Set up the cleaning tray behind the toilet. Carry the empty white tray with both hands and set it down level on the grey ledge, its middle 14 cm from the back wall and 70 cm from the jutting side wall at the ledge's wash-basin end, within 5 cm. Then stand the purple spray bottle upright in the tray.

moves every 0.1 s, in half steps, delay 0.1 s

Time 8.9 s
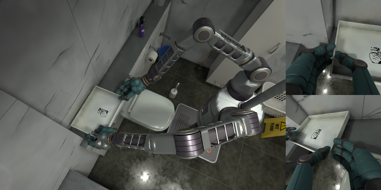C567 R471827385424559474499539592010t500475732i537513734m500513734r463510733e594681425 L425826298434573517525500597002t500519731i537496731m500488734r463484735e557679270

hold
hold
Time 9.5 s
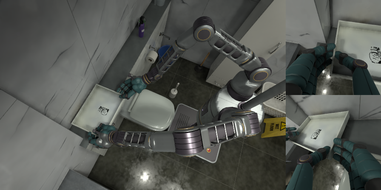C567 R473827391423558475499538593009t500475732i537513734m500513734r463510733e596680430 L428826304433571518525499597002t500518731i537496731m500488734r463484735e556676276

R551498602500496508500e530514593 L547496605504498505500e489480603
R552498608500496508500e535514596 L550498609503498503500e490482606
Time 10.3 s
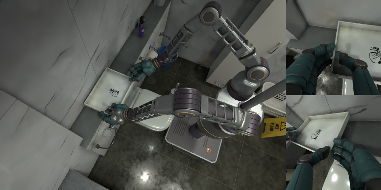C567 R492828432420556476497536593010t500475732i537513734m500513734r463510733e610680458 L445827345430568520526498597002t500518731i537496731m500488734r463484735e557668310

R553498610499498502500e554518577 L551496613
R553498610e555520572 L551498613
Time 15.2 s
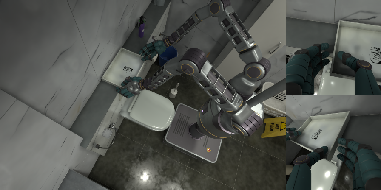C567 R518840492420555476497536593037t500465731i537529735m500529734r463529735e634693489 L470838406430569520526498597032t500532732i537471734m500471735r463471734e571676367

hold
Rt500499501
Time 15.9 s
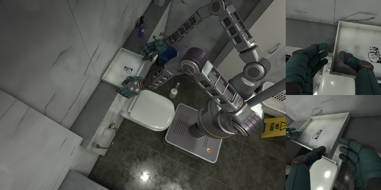C567 R521836493420555476497536593067t500447732i537543735m500542735r463543735e638687490 L473834405430568520526497597053t500542732i537461734m500460735r463460734e573670365

R546438525503506497500i500514500m500515500r500514500 L538444481500504500500
R537438536507510494500t500498500m500509500 L541446474500508500500
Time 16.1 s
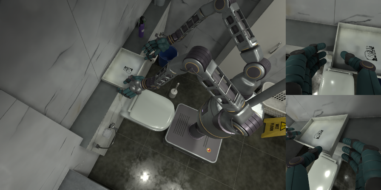C567 R527830496420555478498536593090t500436732i537554735m500553735r463553735e643681489 L477828404430568521527497596059t500545732i537458734m500458735r463457735e576665362

R525440553510516491500t500502501 L544450463500512500500e507452448
R516442568514524490500t500503501 L547456450500518500500e496452422
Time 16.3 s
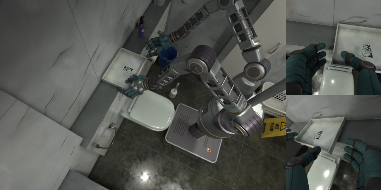C567 R530824500420557483503533594096t500434731i537559735m500559735r463558735e646674487 L481823401431568523529498596060t500545732i537457734m500457735r463457735e577659357

R506448577518530489500 L548462439499528498500e481458393
R501454581521532486500 L548468433499532498500
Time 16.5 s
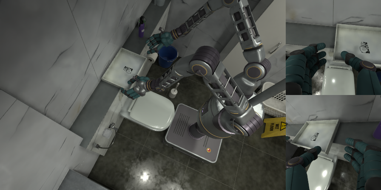C567 R531819508421561493513528595095t500436732i537559735m500559735r463559735e648667484 L486819397432568527536498593060t500545732i537457734m500457735r463457735e576654347

R496452586521532484500t500501500 L543474437502532499500
R496452592521532484500 L538482448501526498500
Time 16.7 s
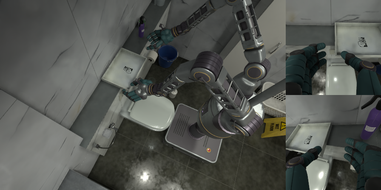C567 R531815517424564506525521595094t500437732i537559735m500560735r463559735e647662479 L491816391436568534546499589060t500545732i537457734m500457735r463457735e574650335

R492452602519532487500 L527486462501520498500
R489454603520528488500 L518488474501514498500
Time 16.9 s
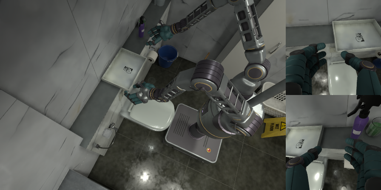C567 R531811527428568517535514593094t500437732i537559735m500560735r463559735e645659475 L495815386439568540553499585060t500545732i537457734m500457735r463457735e574649327

R490458600516524491500
R490464586514520492500
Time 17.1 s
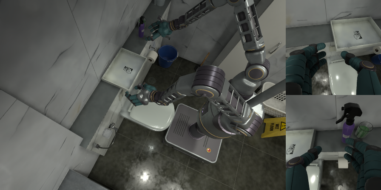C567 R530807538433569527544507590094t500437732i537559735m500560735r463559735e642657471 L496814384441568543557498582060t500545732i537457734m500457735r463457735e573648323

R493472566511516495500
R493480541508510498500 L503498497
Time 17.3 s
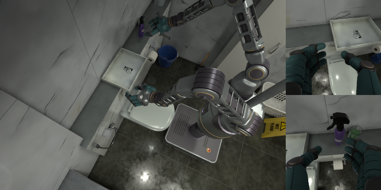C567 R530804546437570533549503587094t500437732i537559735m500560735r463559735e639657469 L496814384441569543557498582060t500545732i537457734m500457735r463457735e573648322

R498488521
hold
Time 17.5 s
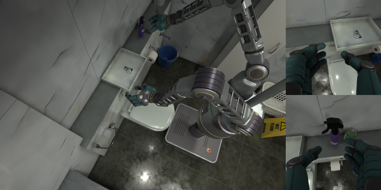C567 R529803550438570536551501586094t500437732i537559735m500560735r463559735e638658469 L496814384441569543557498582060t500545732i537457734m500457735r463457735e573648322

hold
hold
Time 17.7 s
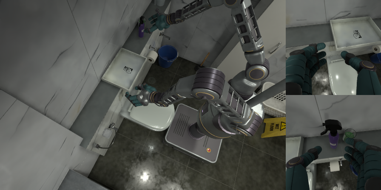C567 R529802551438570537552501586094t500437732i537559735m500560735r463559735e637658468 L496814384441569543557498582060t500545732i537457734m500457735r463457735e573648322

hold
L501496498
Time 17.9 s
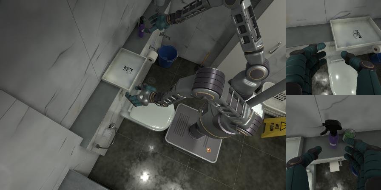C567 R529802551438569537552501586094t500437732i537559735m500560735r463559735e637658468 L496814384441569543557498582060t500545732i537457734m500457735r463457735e573648322

R498498499r500499500
R489510505t500504500i500498500m500498500r500498500
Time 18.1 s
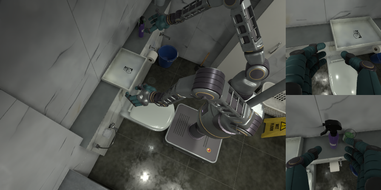C567 R529802551438569537552501586094t500437732i537559735m500560735r463559735e637658468 L496814384441569543557498582060t500545732i537457734m500457735r463457735e573648322

R479524514501500498500i500497500m500497500r500496500
R468536521t500505500i500495500m500495500r500495500
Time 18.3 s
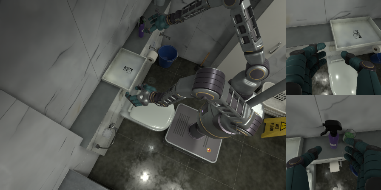C567 R527804552438569537552500586092t500439732i537559735m500559735r463558735e635661469 L496814384441569543557498582060t500545732i537457734m500457735r463457735e573648322

R463538525t500505500i500495500m500495500r500495500
R466538522t500505500i500495500m500495500r500495500
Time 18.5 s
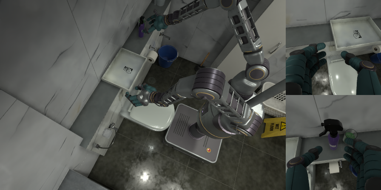C567 R524808554439570537552500586087t500441732i537556735m500556735r463555735e632666471 L496814384441569543557498582060t500545732i537457734m500457735r463457735e573648322

R466534520t500505500i500495500m500495500r500495500
R468534519t500503500i500499500m500499500r500498500e470560519
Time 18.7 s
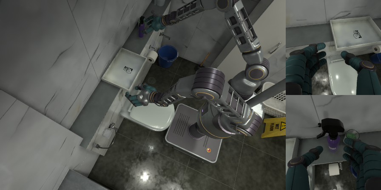C567 R520813557439570537552500586081t500444732i537553735m500553735r463553735e630671474 L496814384441569543557498582060t500545732i537457734m500457735r463457735e573648322

R467534517i500499500m500499500r500499500e472560518
R473530516t500503499i500498499m500498499r500498499e477554515
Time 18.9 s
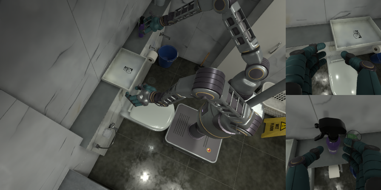C567 R516817559439570537552500586078t500446732i537552735m500552735r463551735e628676476 L496814384441569543557498582060t500545732i537457734m500457735r463457735e573648322

R478518512t500507498i500496499m500496499r500496499e480542510
R491506506502502501500t500501500i500499500m500499500r500500499e486526504
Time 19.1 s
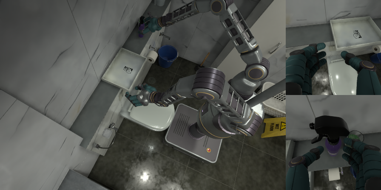C567 R514819560439570537552500586077t500446732i537551735m500552735r463551735e628678477 L496814384441569543557498582060t500545732i537457734m500457735r463457735e573648322

Rm500499500r500501500e490514501 L501496498
Ri500500501
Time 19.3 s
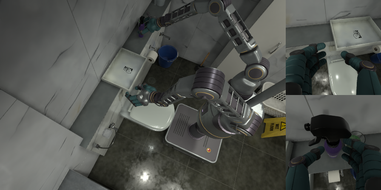C567 R513821561439570537552500585072t500450731i537549734m500550734r463549734e627680477 L496814384441569543557498582060t500545732i537457734m500457735r463457735e573648322

R501494498t500504500i500496500m500497500r500496500
Rt500510500i500491500m500491500r500490500
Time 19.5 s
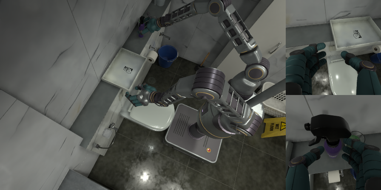C567 R513821561439570538552499585074t500448732i537550735m500550734r463550734e626680477 L496814384441569543557498582060t500545732i537457734m500457735r463457735e573648322

Rt500512500i500488500m500489501r500489501
Rt500512500i500488500m500489500r500489500
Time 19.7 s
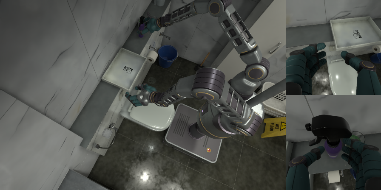C567 R513821561439570538552499585063t500453732i537545735m500545734r463544734e626680477 L496814384441569543557498582060t500545732i537457734m500457735r463457735e573648322

Rt500501500i500499500m500501500r500499500
Rt500503498i500500499m500500499r500500499
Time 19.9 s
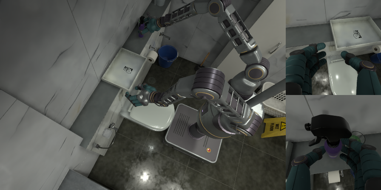C567 R513821561439570538552499585052t500459732i537537735m500539735r463538735e626680477 L496814384441569543557498582060t500545732i537457734m500457735r463457735e573648322

Rt500507497i500499499m500497499r500499499
Rt500512497i500495499m500494499r500495499
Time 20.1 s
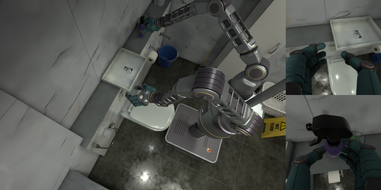C567 R513821561439570538552499585054t500459731i537539734m500541734r463539734e626680477 L496814384441569543557498582060t500545732i537457734m500457735r463457735e573648322

hold
Rt500509498i500496499m500492498r500495499
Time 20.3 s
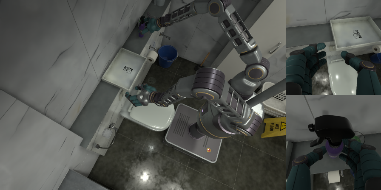C567 R513821561439570538552499585050t500463730i537536734m500541734r463536734e626680477 L496814384441569543557498582060t500545732i537457734m500457735r463457735e573648322

Rt500508498i500496499m500489498r500496499
Rt500508498
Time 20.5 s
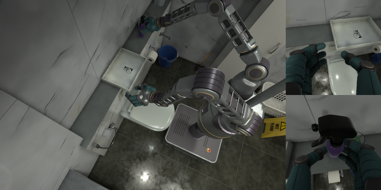C567 R513821561439570538552499585050t500464730i537534733m500542735r463534733e626680477 L496814384441569543557498582060t500545732i537457734m500457735r463457735e573648322

Rm500488498
Rt500509498r500497500
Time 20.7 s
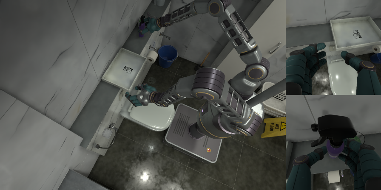C567 R513821561439570538552499585049t500464730i537533733m500541735r463534733e626680477 L496814384441569543557498582060t500545732i537457734m500457735r463457735e573648322

hold
hold
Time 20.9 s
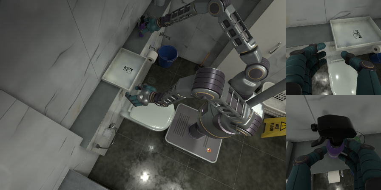C567 R513821561439570538552499585049t500464731i537533733m500541735r463533733e626680477 L496814384441569543557498582060t500545732i537457734m500457735r463457735e573648322

R500486494
R500472492
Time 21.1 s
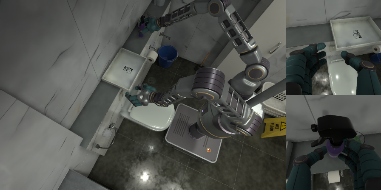C567 R513821561439570538552499585049t500464731i537533733m500541735r463533734e626680477 L496814384441569543557498582060t500545732i537457734m500457735r463457735e573648322

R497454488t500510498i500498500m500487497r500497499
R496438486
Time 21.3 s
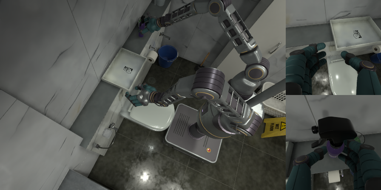C567 R513818561439570538552499585049t500464731i537532733m500541735r463533734e627677476 L496814384441569543557498582060t500545732i537457734m500457735r463457735e573648322

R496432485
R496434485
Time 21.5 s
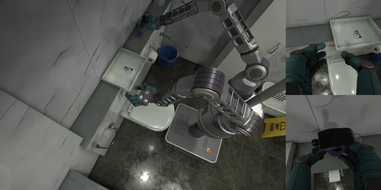C567 R512814560439569538552499585049t500465731i537531733m500541735r463531733e628675475 L496814384441569543557498582060t500545732i537457734m500457735r463457735e573648322

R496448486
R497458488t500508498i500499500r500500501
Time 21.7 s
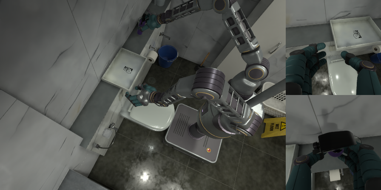C567 R512807558439570538553499585049t500465731i537531733m500541735r463531733e631670474 L496814384441569543557498582060t500545732i537457734m500457735r463457735e573648322

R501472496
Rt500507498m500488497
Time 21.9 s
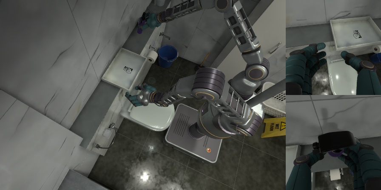C567 R511803558439570538553499585049t500465731i537530733m500541735r463531733e632668474 L496814384441569543557498582060t500545732i537457734m500457735r463457735e573648322

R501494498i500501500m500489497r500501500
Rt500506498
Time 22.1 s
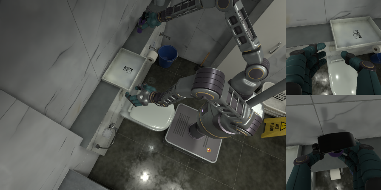C567 R511803558439570538553499585049t500464731i537530733m500541735r463531734e633669474 L496814384441569543557498582060t500545732i537457734m500457735r463457735e573648322

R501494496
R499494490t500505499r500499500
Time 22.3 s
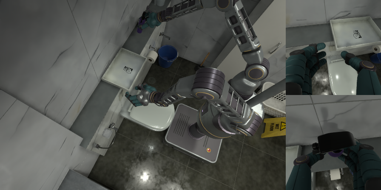C567 R511803558439570538552499585049t500464731i537531733m500541735r463532734e633669474 L496814384441569543557498582060t500545732i537457734m500457735r463457735e573648322

R493494475500498500500t500506498m500488497
R481494453t500507498
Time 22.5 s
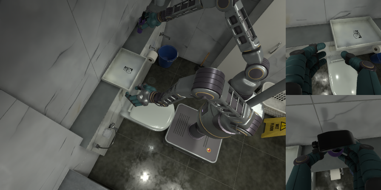C567 R511803557439570538552499585049t500464732i537531733m500541735r463532734e632668473 L496814384441569543557498582060t500545732i537457734m500457735r463457735e573648322

R470492429499496498500
R458492408499496496500
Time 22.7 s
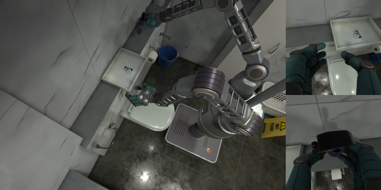C567 R509803552439570537551500586049t500464732i537531733m500541735r463531734e629667469 L496814384441569543557498582060t500545732i537457734m500457735r463457735e573648322

R455494396500496494500
R451494389500496494500
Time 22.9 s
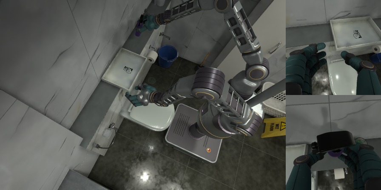C567 R504803543439571535550500587049t500464732i537531733m500541735r463531734e625665463 L496814384441569543557498582060t500545732i537457734m500457735r463457735e573648322

R453494386500494494500
R451492389498494494500
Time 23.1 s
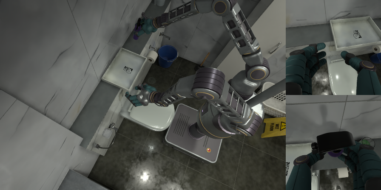C567 R499803532440572534548499588049t500464732i537531733m500541735r463531734e620663455 L496814384441569543557498582060t500545732i537457734m500457735r463457735e573648322

R453494388498494494500
R454496392498494494500
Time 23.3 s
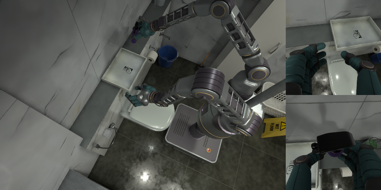C567 R494802521440573532546499589049t500464732i537531733m500541735r463531734e616662449 L496814384441569543557498582060t500545732i537457734m500457735r463457735e573648322

R454496390498494494500
R452494391499494496500
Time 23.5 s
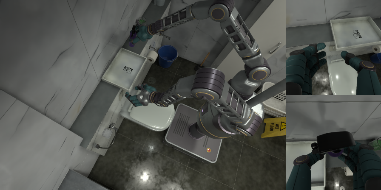C567 R490803513441574531545498589049t500464732i537531733m500541735r463531734e615662445 L496814384441569543557498582060t500545732i537457734m500457735r463457735e573648322

R451494389499494496500e464510445
R454496390499494496500
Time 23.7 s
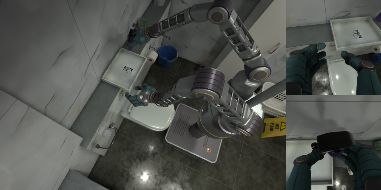C567 R485803502442576530543498590049t500464732i537531733m500541735r463531734e612661440 L496814384441569543557498582060t500545732i537457734m500457735r463457735e573648322

R454494390498494494500
R455496396499494496500
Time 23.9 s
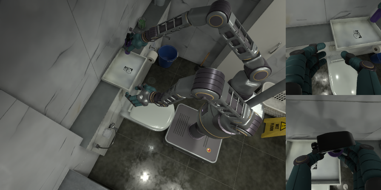C567 R479803488443577528541497591049t500464732i537531733m500541735r463531734e607662431 L496814384441569543557498582060t500545732i537457734m500457735r463457735e573648322

R458500406499494496500
R466508420499494498500
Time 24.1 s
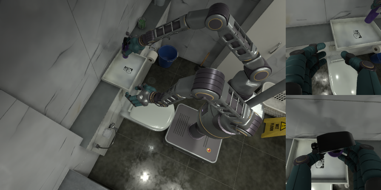C567 R474803478444578527539497592049t500464732i537531733m500541735r463531734e605663427 L496814384441569543557498582060t500545732i537457734m500457735r463457735e573648322

R478518442
R488524464498496501500
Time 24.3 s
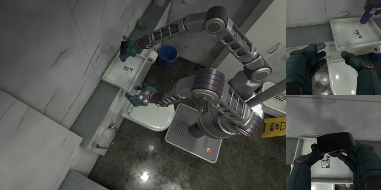C567 R471805470444579526538496593049t500464732i537531733m500541735r463531734e603665424 L496814384441569543557498582060t500545732i537457734m500457735r463457735e573648322

R495530481
R498534492
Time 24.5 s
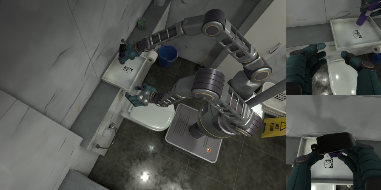C567 R469808467444579525537496593049t500464732i537531733m500541735r463531734e601667423 L496814384441569543557498582060t500545732i537457734m500457735r463457735e573648322

R500536494 L502496501
R503536497
